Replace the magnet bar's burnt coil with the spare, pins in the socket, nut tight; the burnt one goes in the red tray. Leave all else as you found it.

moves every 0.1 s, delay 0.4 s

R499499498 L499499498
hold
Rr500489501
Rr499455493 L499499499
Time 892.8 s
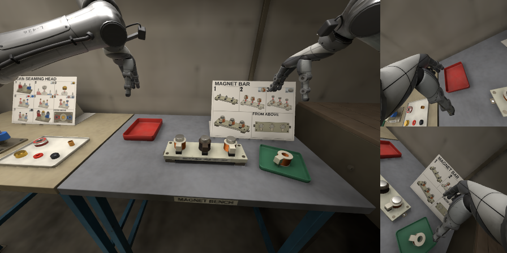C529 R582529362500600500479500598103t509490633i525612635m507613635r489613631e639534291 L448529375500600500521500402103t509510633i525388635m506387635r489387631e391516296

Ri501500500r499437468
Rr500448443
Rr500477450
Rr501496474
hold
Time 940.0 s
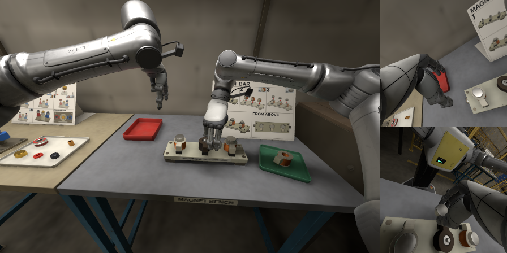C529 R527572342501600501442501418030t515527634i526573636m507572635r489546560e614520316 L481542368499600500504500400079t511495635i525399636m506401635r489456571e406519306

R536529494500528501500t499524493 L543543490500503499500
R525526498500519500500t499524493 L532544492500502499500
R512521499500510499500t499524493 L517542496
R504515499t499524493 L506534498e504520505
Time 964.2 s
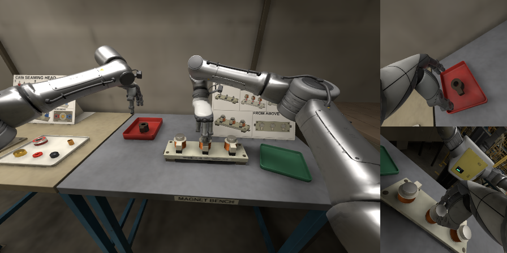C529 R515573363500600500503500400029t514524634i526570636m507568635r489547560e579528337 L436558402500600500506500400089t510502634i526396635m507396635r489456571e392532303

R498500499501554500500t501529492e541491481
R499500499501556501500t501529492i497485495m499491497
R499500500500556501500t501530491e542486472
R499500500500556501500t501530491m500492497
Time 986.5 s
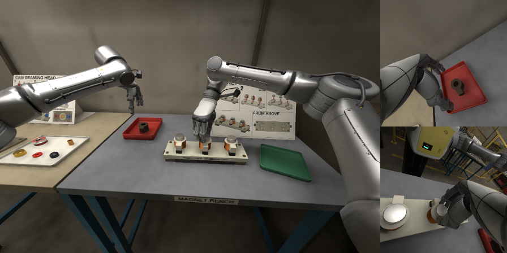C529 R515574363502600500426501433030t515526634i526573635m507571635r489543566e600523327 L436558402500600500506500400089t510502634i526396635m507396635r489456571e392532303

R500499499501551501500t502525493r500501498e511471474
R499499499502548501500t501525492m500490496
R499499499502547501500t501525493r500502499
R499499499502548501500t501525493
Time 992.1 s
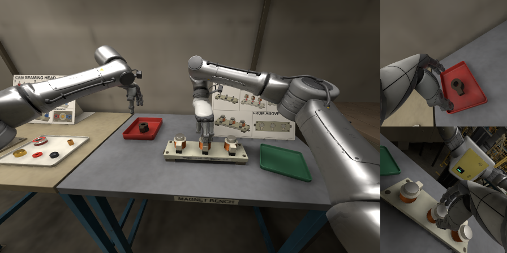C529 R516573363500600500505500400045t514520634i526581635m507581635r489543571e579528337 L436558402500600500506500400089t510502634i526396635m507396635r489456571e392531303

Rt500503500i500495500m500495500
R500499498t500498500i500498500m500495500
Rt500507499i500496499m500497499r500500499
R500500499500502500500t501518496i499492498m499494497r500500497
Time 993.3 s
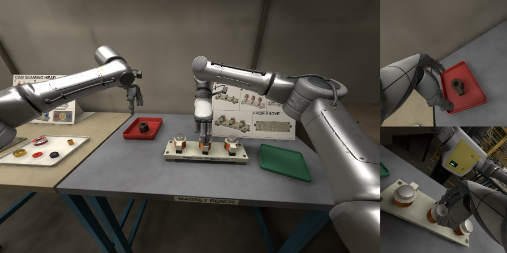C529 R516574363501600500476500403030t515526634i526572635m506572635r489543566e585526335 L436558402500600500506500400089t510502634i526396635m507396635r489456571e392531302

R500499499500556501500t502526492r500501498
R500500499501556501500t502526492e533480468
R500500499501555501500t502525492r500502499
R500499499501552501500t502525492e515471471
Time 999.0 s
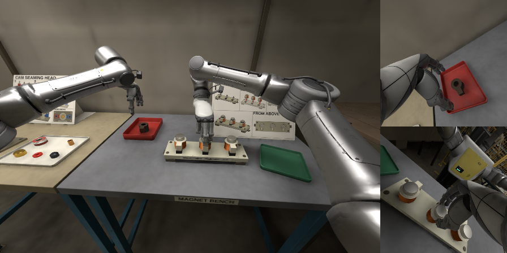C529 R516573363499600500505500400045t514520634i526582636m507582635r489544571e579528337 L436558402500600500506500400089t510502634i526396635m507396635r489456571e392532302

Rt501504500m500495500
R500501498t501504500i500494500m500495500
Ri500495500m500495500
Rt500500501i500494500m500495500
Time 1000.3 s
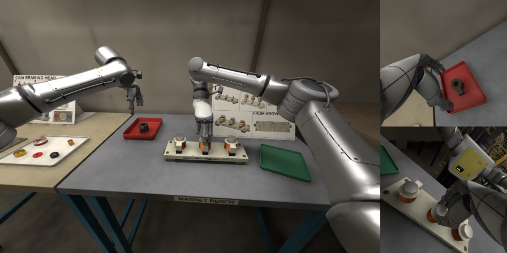C529 R516574363500600500500500400029t515527634i526573635m506572635r489544569e580528337 L436558402500600500506500400089t510502634i526396635m507396635r489456571e392532303

R501499499500556501500t503533488r500501497e544490476
R501499499500557501500t503534488r500501497
R500500499501557501500t503533488e539483469
R500500499501556501500t503533488r500501498
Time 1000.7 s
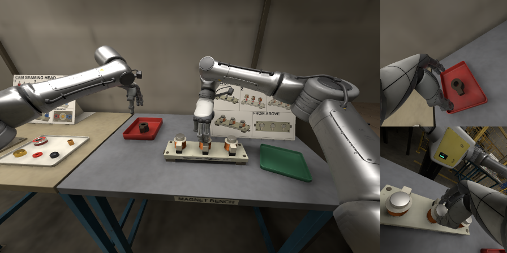C529 R516574363502600500449501414029t515526634i527572635m507571634r489544565e593525331 L436558402500600500506500400089t510502634i526396635m507396635r489456571e392532302

R500500499501555501500t503534488e525476469
R500500499501553501500t503534488r499501499e514471472
R500500499501549501500t503534488
R500500499501546501500t503534488
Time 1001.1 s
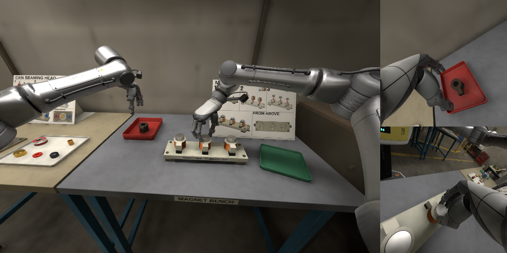C529 R515574364502600500403502477029t515526634i526572635m507571635r489545561e609518319 L436558402500600500506500400089t510502634i526396635m507396635r489456571e392532303

R499500499501546500500t503534488
R499500499501548500500t503534488e489489502
R499500499501550500500t503534488
R499500499501553500500t503534488m499487495
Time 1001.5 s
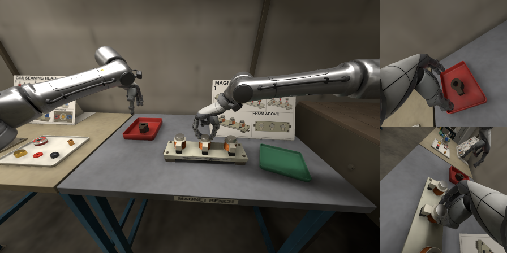C529 R516574364501600499412501547029t515526634i526572635m507571635r489546560e614508310 L436558402500600500506500400089t510502634i526396635m507396635r489456571e392532303

R499500499501556499500t503534488e457481519
R499500500501557499500t503534488
R499500500501555498500t503534488e441477517
R499500500500554498500t503535487i498483494
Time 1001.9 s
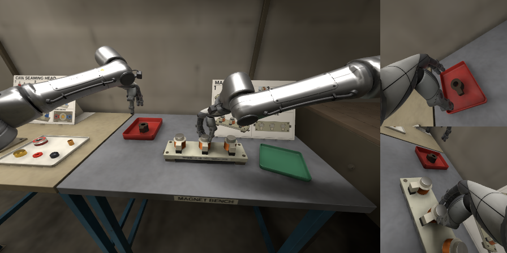C529 R516574364500600499462501593029t515526634i526572635m507570635r488546560e607504312 L436558402500600500506500400089t510502634i526396635m507396635r489456571e392532303

R499499500500550498500t503535487
R499499500500546499500t503535488e447485507
R498499500501540499500t503535488
R498499500501535498500t503535488i497484495
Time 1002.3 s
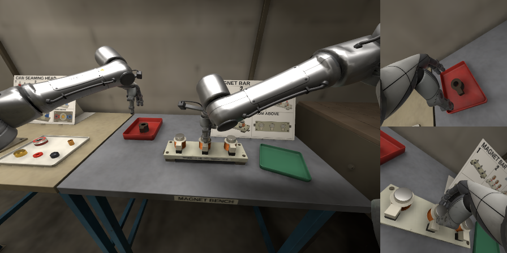C529 R516574364499600500538501592029t514525634i525571635m506570635r488546560e587495318 L436558402500600500506500400089t510502634i526396635m507396635r489456571e392532303

R500499499500528498500t503536487
R501499498500521499500t503535488m500484494
R501499497500513500500t503534488i497487496
R501499496500506500500t503534488m499482493
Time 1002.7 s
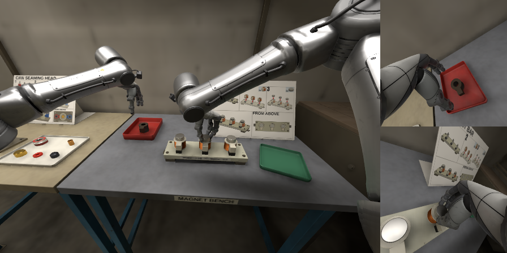C529 R516574364499600500585500553029t514525634i526570635m506572635r488546560e570491319 L436558402500600500506500400089t510502634i526396635m507396635r489456571e392532303

Rt503533488
Rt502533488
Rt502532489m499482493
Rt501516496i499494498m500491497
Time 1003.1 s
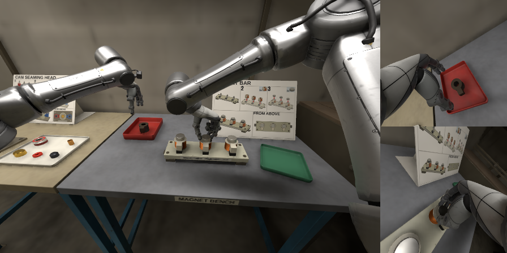C529 R516574364500600501595500530028t515527634i526568635m508574636r488546560e566491320 L436558402500600500506500400089t510502634i526396635m507396635r489456571e392532302

R502499496t500499500i500501500m500499500
Rm499500500
Rm499501500
Rt500501500i499500500
Rt500500499i499500500m500502500
Rt500497500i500505500m500505500r500499501
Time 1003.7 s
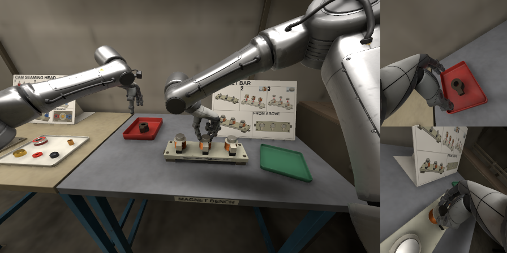C529 R516574364500600500595500530032t514524634i527570635m508575636r488546560e566491320 L436558402500600500506500400089t510502634i526396635m507396635r489456571e392532302

Rt499494500i499510500m500507500r500498505
R500499499t499492500i499514499m500509499r501497507
Rt499492500i499512500m500510500r501498507
Rt499491500i500510500m500510500r500500506
Rt498491500i500509500m500510500
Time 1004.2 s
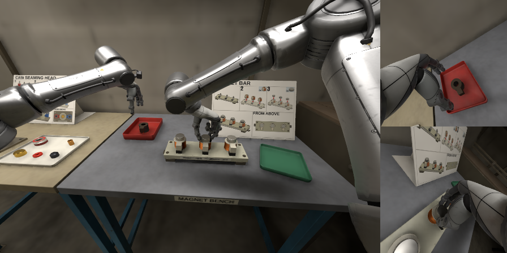C529 R516574364500600500596500530038t514522634i526574635m507579636r488546561e565491320 L436558402500600500506500400089t510502634i526396635m507396635r489456571e392532303

Rt499492500i500508500m500508500r500500502
Rm500504500
Rr500500501
hold
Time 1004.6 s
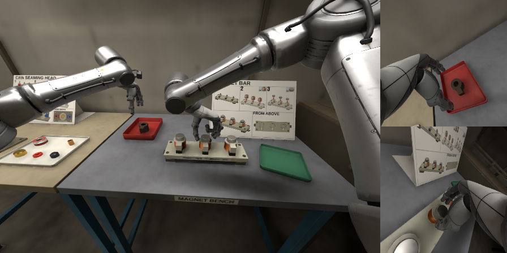C529 R516574364500600500596500530062t512512634i526590635m507591636r489543570e565491320 L436558402500600500506500400089t510502634i526396635m507396635r489456571e392532303

hold
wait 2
R501498499
R501495499
R500491499
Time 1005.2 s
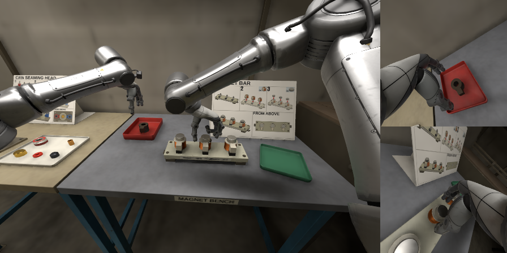C529 R516574364500600500596500530075t511505634i526596635m507597636r489544571e565491320 L436558402500600500506500400089t510502634i526396635m507396635r489456571e392532303

R500482497500498500500
R500471495500495500500e504488489
R500460489500487500500
R499455482500478500500
R499459478500476500500
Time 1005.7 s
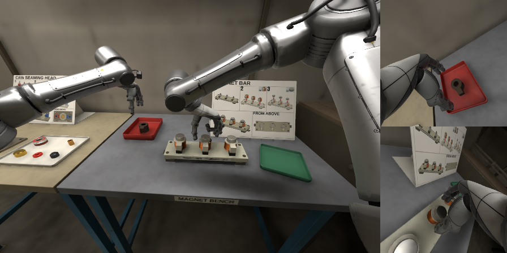C529 R516571364500600500595500531075t511505634i526596635m507597636r489544572e566489319 L436558402500600500506500400089t510502634i526396635m507396635r489456571e392532303

R499468479500479500500
R499478482500485500500
R500486487500490500500
R500491490499495500500
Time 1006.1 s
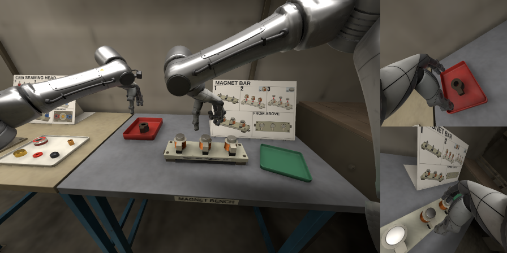C529 R516554358500600501584500554075t511505634i526596635m507597636r489544572e574482311 L436558402500600500506500400089t510502634i526396635m507396635r489456571e392532303

R500495494499498500500
R500497496
hold
hold
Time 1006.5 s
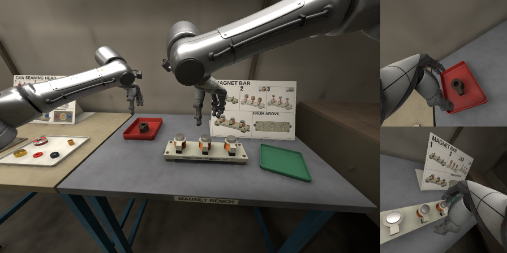C529 R516548353500600501575499566075t511505634i526596635m507597636r489544572e579480307 L436558402500600500506500400089t510502634i526396635m507396635r489456571e392532303

hold
hold
hold
hold
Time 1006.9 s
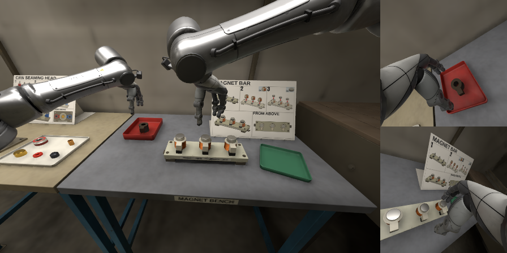C529 R516547352500600500574500567075t511505634i526596635m507597636r489544572e580480306 L436558402500600500506500400089t510502634i526396635m507396635r489456571e392532303

hold
hold
hold
hold
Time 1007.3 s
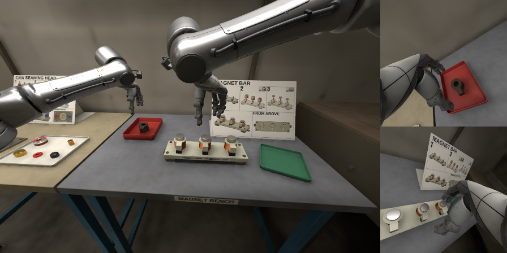C529 R516547352500600500574500567075t511505634i526596635m507597636r489544572e580480306 L436558402500600500506500400089t510502634i526396635m507396635r489456571e392532303

hold
hold
hold
hold
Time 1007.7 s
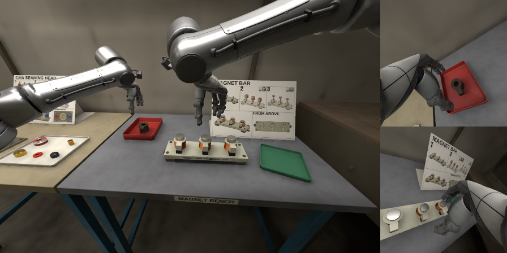C529 R516547352500600500574500567075t511505634i526596635m507597636r489544572e580480306 L436558402500600500506500400089t510502634i526396635m507396635r489456571e392532303

done
